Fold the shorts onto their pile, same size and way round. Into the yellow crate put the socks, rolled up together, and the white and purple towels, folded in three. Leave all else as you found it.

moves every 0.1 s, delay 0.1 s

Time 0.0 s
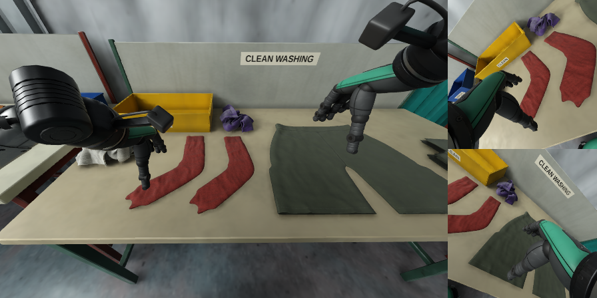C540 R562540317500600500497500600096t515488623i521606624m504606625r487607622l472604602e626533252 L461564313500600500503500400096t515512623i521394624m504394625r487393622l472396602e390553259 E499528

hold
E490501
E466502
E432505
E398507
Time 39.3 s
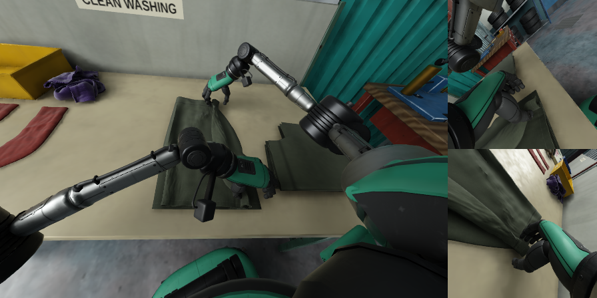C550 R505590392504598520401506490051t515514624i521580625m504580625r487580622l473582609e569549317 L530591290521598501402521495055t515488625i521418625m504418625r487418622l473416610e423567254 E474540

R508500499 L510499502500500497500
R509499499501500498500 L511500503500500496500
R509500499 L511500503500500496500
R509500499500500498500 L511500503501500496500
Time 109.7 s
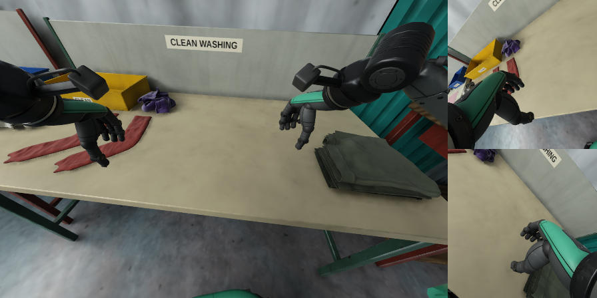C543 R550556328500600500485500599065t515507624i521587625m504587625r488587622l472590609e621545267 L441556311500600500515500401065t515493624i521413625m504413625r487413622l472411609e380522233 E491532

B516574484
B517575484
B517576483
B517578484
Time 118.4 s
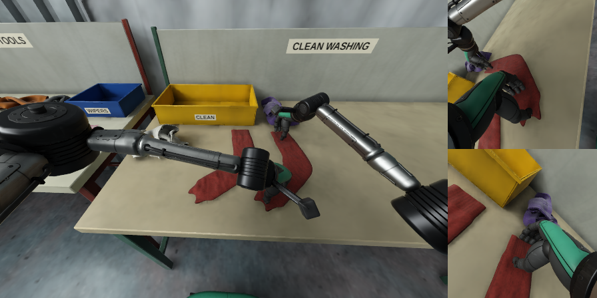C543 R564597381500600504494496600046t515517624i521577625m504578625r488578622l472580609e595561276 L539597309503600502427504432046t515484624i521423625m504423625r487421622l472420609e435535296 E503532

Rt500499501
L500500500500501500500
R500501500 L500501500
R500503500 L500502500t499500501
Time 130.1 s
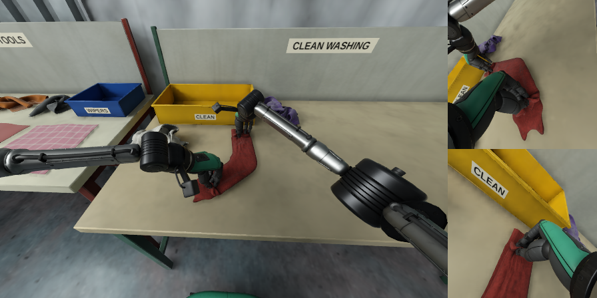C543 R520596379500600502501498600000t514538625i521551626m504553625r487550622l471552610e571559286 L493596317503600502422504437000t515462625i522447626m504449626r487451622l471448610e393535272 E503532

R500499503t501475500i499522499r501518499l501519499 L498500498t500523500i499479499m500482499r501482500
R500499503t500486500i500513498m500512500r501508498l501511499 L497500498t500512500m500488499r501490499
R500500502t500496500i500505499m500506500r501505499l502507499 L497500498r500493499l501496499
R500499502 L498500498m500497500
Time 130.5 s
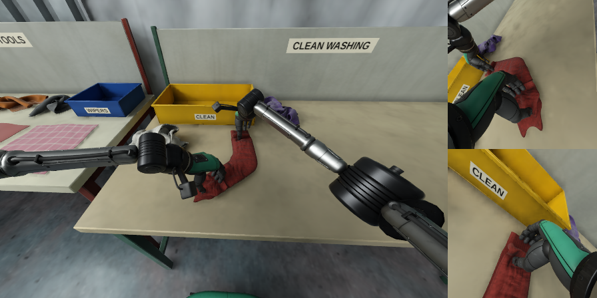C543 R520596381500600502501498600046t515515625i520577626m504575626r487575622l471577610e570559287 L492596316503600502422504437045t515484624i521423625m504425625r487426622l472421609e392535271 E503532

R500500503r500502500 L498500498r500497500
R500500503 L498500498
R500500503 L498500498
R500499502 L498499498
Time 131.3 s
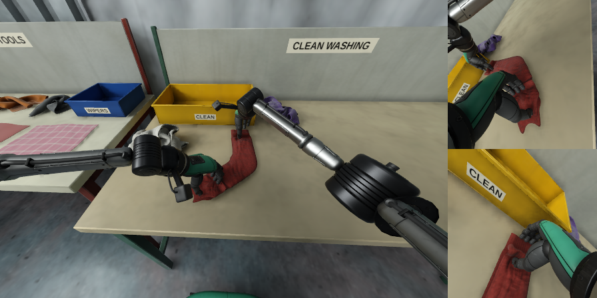C543 R520596383500600502501498600048t515515625i521579626m504578626r488579622l473581609e568558288 L490596314503600502422504437048t515485625i521421625m504422625r487421622l473419609e391535269 E503532

R500499502 L498500498
R500499503 L498500498
hold
hold
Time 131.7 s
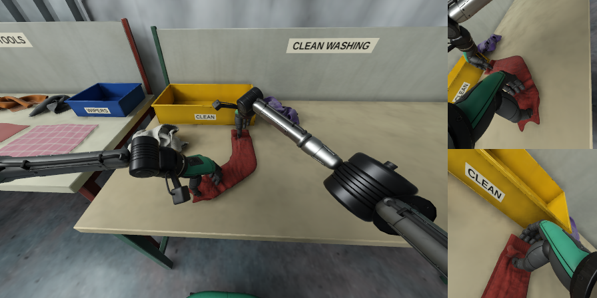C543 R520596384500600502501498600048t515515625i521579626m504578626r488579622l473581609e567557288 L489597314503600502422504437048t515485625i521421625m504422625r487421622l473419609e390535268 E503532

hold
L500493499
L500486499
L500479500
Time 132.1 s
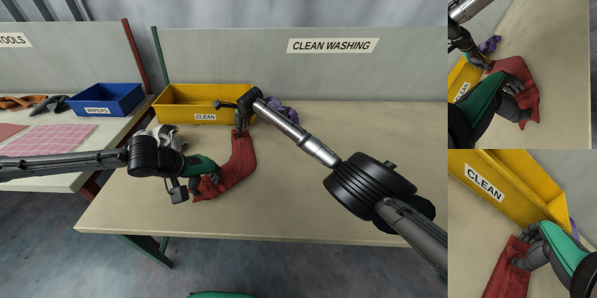C543 R520596384500600502501498600048t515515625i521579626m504578626r488579622l473581609e566557288 L489595313503600502422504437048t515485625i521421625m504422625r487421622l473419609e390535268 E503532

L499476500500499500500
L496474500500496501500
L492474499499494501500
L486474499499493501500
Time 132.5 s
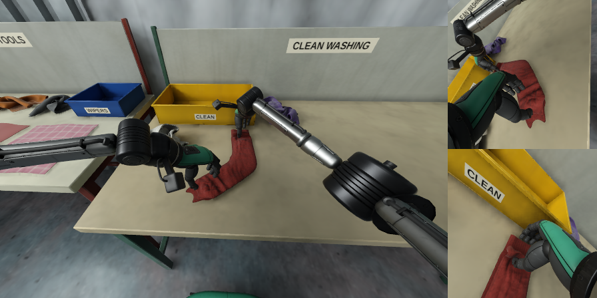C543 R520596384500600502501498600048t515515625i521579626m504578626r488579622l473581609e566557288 L488585313503600502424504435048t515485625i521421625m504422625r487421622l473419609e389532267 E503532

L481475499499493501500
L474477500499493501500
L469479500499493501500
L464482500499493501500
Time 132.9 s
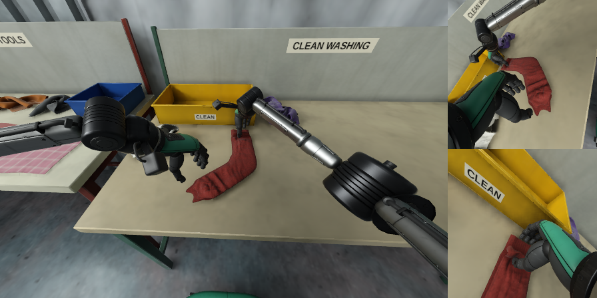C543 R520596384500600502501498600048t515515625i521579626m504578626r488579622l473581609e566557288 L479575313502600501431502427048t515485625i521421625m504422625r487421622l473419609e385529260 E503532

L460484499499493501500
L458487499499493501500
L460490499500494501500
L467494499500495501500
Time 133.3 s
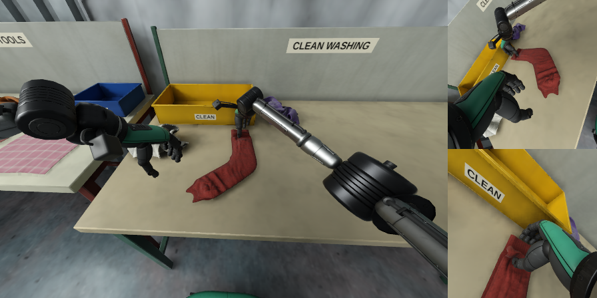C543 R520596384500600502501498600048t515515625i521579626m504578626r488579622l473581609e566557288 L463569313501600500439501421048t515485625i521421625m504422625r487421622l473419609e379529246 E503532

L475497499499497501500
L486499500
hold
hold
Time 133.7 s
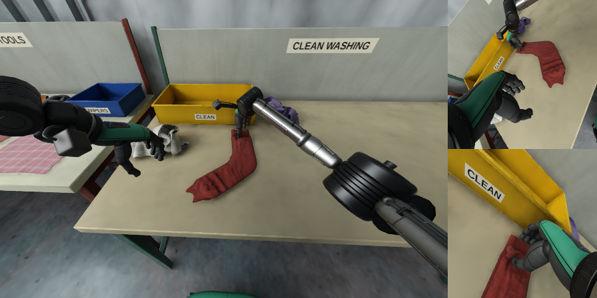C543 R520596384500600502501498600048t515515625i521579626m504578626r488579622l473581609e566557288 L454568312500600500442500419048t515485625i521421625m504422625r487421622l473419609e376530237 E503532

hold
R500499498498500500500
R500499496497500500500
R500499496496501500500
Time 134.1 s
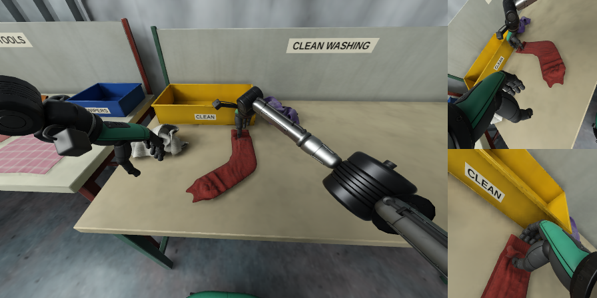C543 R520596384500600501501499600048t515515625i521579626m504578626r488579622l473581609e566557288 L454568312500600500442500419048t515485625i521421625m504422625r487421622l473419609e376530237 E503532

R500500497496501500500
R499502498496500500500
R499505499497500500500
R500504499498500500500
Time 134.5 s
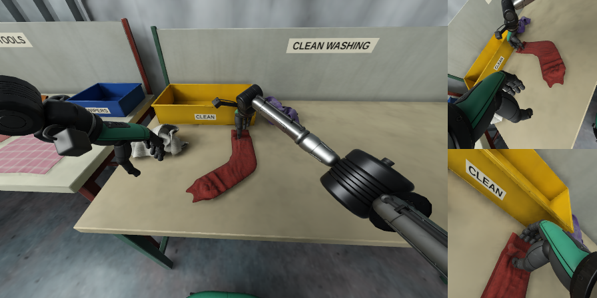C543 R520596383500600495502505600048t515515625i521579626m504578626r488579622l473581609e565556289 L454568312500600500442500419048t515485625i521421625m504422625r487421622l473419609e376530237 E503532

hold
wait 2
Rt500506500i501494500m500495500r500495500l500495500
R501502498
R501501497i500494500m500495500r500495500l500495500
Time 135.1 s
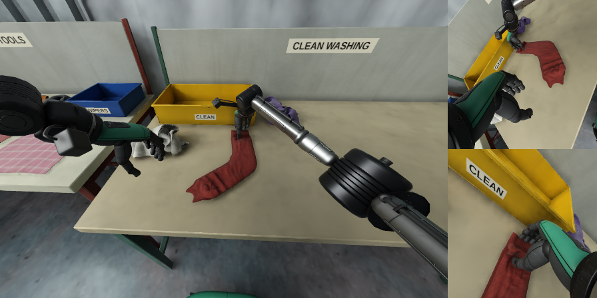C543 R519597383500600495502505600043t515518625i521576626m504576625r487577622l473579609e564555289 L454568312500600500442500419048t515485625i521421625m504422625r487421622l473419609e376530237 E503532

R500501496t500506499i500493499m500495500r500495500l500495500
R500501497500500500500i500493499m500495500r500495500l500495500
R500501497t500505500i500494500m500495500r500494500l500495500
R500501497501500500500i500496500m500496500r500494500l500495500
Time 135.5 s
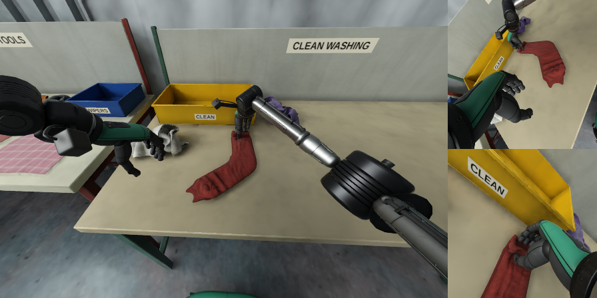C543 R520597381500600495502505600030t515524624i521567625m504569625r488570622l473572609e565556288 L454568312500600500442500419048t515485625i521421625m504422625r487421622l473419609e376530237 E503532

R500500497t500503500i500496500m500496500r500494500l500495500
R501500497t500505500i500495500m500496500r500494500l500495500
R500500497t500505500i500495500m500496500r500494500l500495500
R500500497i500495500m500496500r500494500l500495500
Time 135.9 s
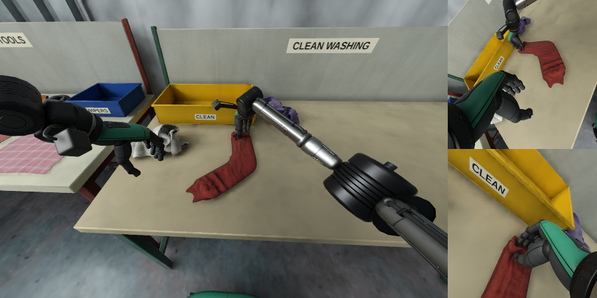C543 R519597380500600496502504600020t516528624i521562625m504564625r488563622l472566609e567557288 L454568312500600500442500419048t515485625i521421625m504422625r487421622l473419609e376530237 E503532

R500500497t499505500i500495500m500496500r500494500l500495500
R500500497501500500500t500505500i500495500m500496500r500494500l500495500
R500500497t500505500i500494500m500496500r500494500l500495500
R500501497t500506500i500494500m500496501r500494500l500495500
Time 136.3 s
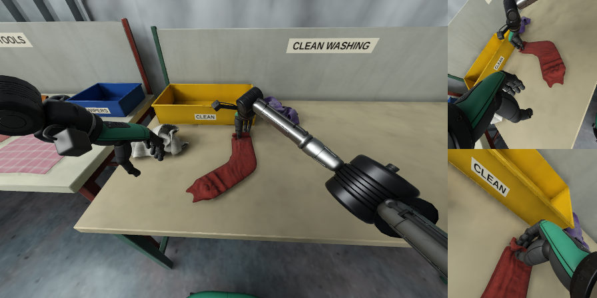C543 R519597379500600496502504600010t515533625i521557626m504559625r487556622l472560609e568558287 L454568312500600500442500419048t515485625i521421625m504422625r487421622l473419609e376530237 E503532

R500501497t500506499i500493499m500495500r500494499l500495500
R500501497t500507500i500492499m500495500r500494499l500495500
Ri500492498m500494499l500495500
R500501498t500503499i499497499m500494499l500495500
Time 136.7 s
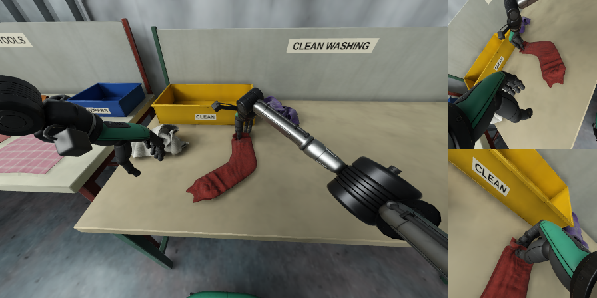C543 R519596378500600497502503600005t515535626i522554627m504555626r487549621l472554609e569559287 L454568312500600500442500419048t515485625i521421625m504422625r487421622l473419609e376530237 E503532

R500501499500500500500m500493499
Rm500493499
Rt500510498i500495499m500498499l501499500
Rt501516496i500493498m500498498
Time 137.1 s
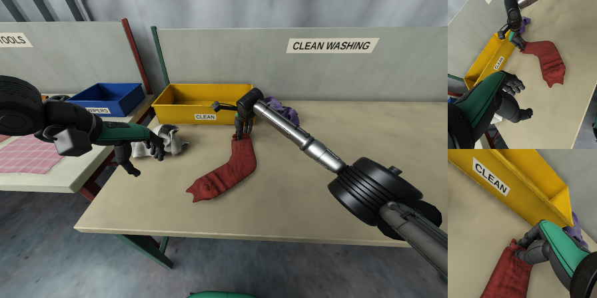C543 R519596378500600497502503600004t515532626i521551626m504551627r487547621l472550609e569559287 L454568312500600500442500419048t515485625i521421625m504422625r487421622l473419609e376530237 E503532

R500500499501500500500t502522494i499490497m501497497
R500498499503500500500t502522493i498489496m501495497
R500495499506500500500
R500491498508500500500
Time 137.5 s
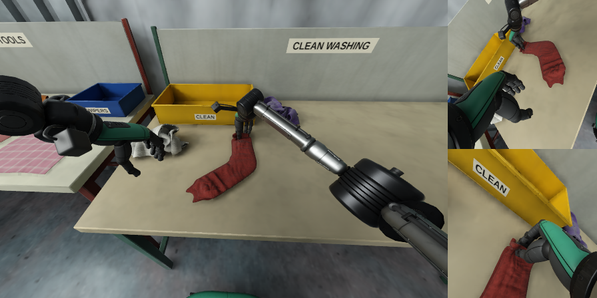C543 R519596378500600499502501600003t515535626i521553626m504554626r487547621l473549609e570560286 L454568312500600500442500419048t515485625i521421625m504422625r487421622l473419609e376530237 E503532

R500490496509500500500e515503495
R500491495510500500500
R500493495511500500500
R500495494512500500500
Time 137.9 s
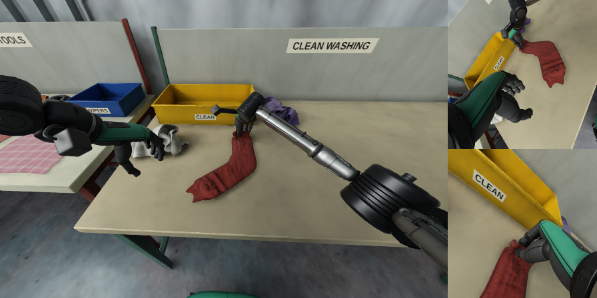C543 R519592377500599513502487599003t515535626i521553626m504554626r487547621l473549609e576561285 L454568312500600500442500419048t515485625i521421625m504422625r487421622l473419609e376530237 E503532

R500497493512500500500
R500497493512500500500
R500498492512500500500
R500499491512500500500
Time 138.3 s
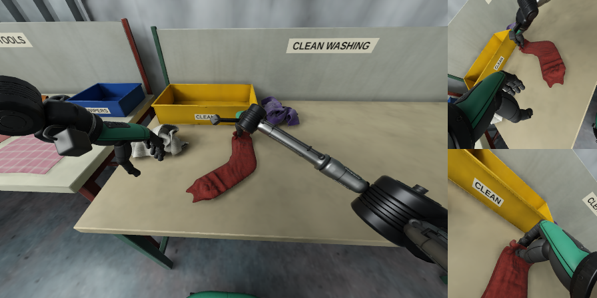C543 R519591375500595530502470595003t515536626i521553626m504554627r487547621l473549609e581565281 L454568312500600500442500419048t515485625i521421625m504422625r487421622l473419609e376530237 E503532

R500500491512500499500
R500501491512500499500
R499502491512500500500
R500505490512500500500
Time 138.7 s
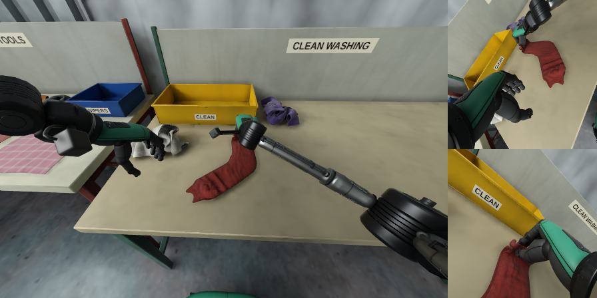C543 R519591372501589545502455589003t515536626i521553626m504554627r487547621l473549609e586570276 L454568312500600500442500419048t515485625i521421625m504422625r487421622l473419609e376530237 E503532

R500505490511500500500e508508489
R500506490511500500500e507507490
R500505492509500500500
R499505493506500500500
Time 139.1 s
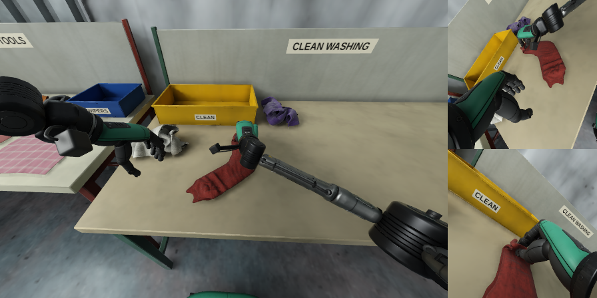C543 R519593368501581559502441581003t515536625i521553626m504554627r487547621l473549609e589574272 L454568312500600500442500419048t515485625i521421625m504422625r487421622l473419609e376530237 E503532

R500502496504500500500
hold
hold
hold
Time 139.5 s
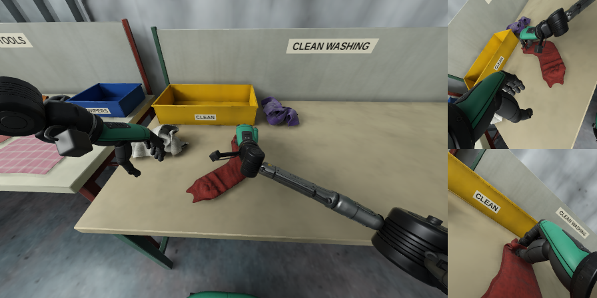C543 R519594367501578563502437578003t515536625i521553626m504554627r487547621l473549609e590576270 L454568312500600500442500419048t515485625i521421625m504422625r487421622l473419609e376530237 E503532

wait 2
R500498498t502517494i500490496m500496497r500502501l499502500
R500497496499500500500t501506497i500500499m500503498r500509501l498508501
R500497494t500495499i500505498m500510499r499516500l500515501
R500498494498500500500t500492499i500514500m500511499r500513500l500514500
R500499494t500491499i500516499m500510499r501508499
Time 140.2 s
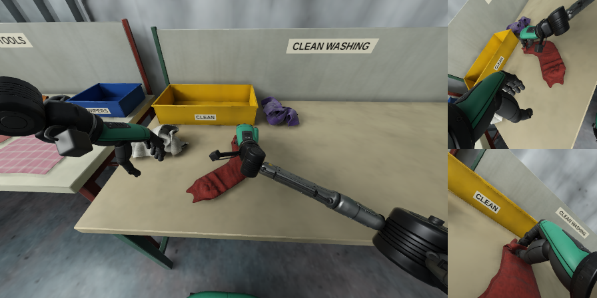C543 R519593366501578562502438578006t515535625i521554627m504558625r487555622l471557610e590576270 L454568312500600500442500419048t515485625i521421625m504422625r487421622l473419609e376530237 E503532

R500499494498500500500i500512499m500504500r501506500l501506499
R500499493t500498500i500503499l501504500
R500499493498500500500i500499500
R500500494498500500500
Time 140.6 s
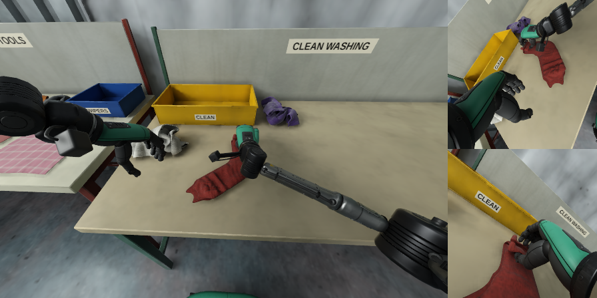C543 R519593363501580560502440580026t515527624i521568625m504567625r488566622l473567609e591576269 L454568312500600500442500419048t515485625i521421625m504422625r487421622l473419609e376530237 E503532

R500499494498500500500
R500500494
R500500494498500500500
R499500493
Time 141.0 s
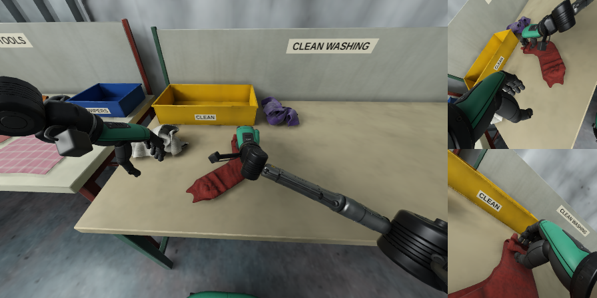C543 R519592361501581558502442581025t515527624i521567625m504567625r488566622l473568610e592576268 L454568312500600500442500419048t515485625i521421625m504422625r487421622l473419609e376530237 E503532

R500499494498500500500
R500500496
hold
hold
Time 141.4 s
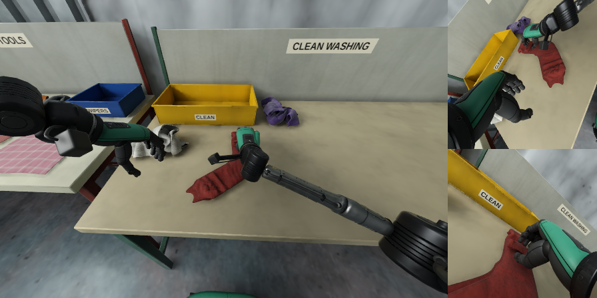C543 R519593358501583556502444583025t515527624i521567625m504567625r488566622l473568610e592576268 L454568312500600500442500419048t515485625i521421625m504422625r487421622l473419609e376530237 E503532

hold
R500496500498500500500t500497500i500503500m500503500r500504500l500504500
R500493500495500500500t500491500i500509500m500509500r500510500l500510500
R500489501492500500500t500490500i500510500m500510500r500510500l500510500
R500487502489500500500i500507500
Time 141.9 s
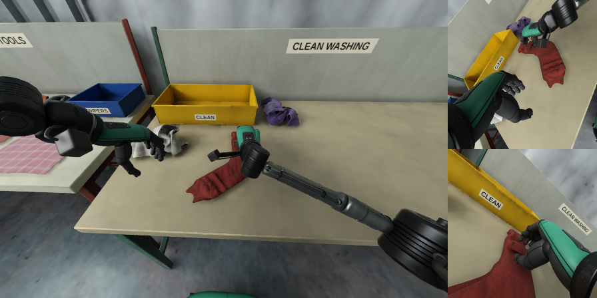C543 R519591358501585552502448585035t515522624i521572625m504572625r488573622l473575610e592575269 L454568312500600500442500419048t515485625i521421625m504422625r487421622l473419609e376530237 E503532

R500486502486500500500e495486514
R500487503485500500500e494485515
R500489504485500500500e492486515
R501491505485500501500
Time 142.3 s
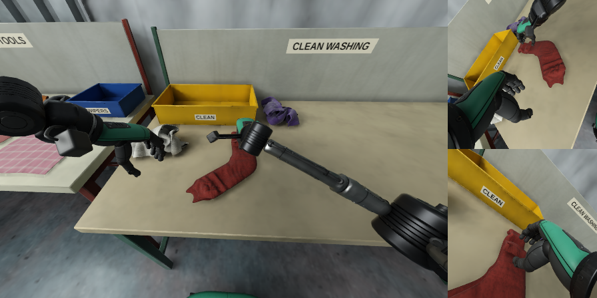C543 R519586359501594535502465594045t515517624i521577625m504577625r488577622l473579610e590570274 L454568312500600500442500419048t515485625i521421625m504422625r487421622l473419609e376530237 E503532

R501492507484500501500
R501492509484500500500
R500492511485500500500
R500494512485500500500
